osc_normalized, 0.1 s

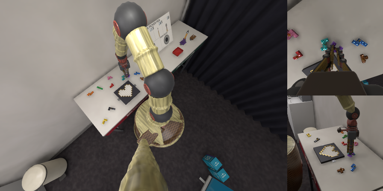R 537 -107 57, 0 0 -100, -39 -92 0, 9. Camera 19 151 889, 26 -25 -93, -69 -73 0

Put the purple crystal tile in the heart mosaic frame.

[-0.004, 0.002, 0.014, 0.000, 0.001, 0.007, 1.00]
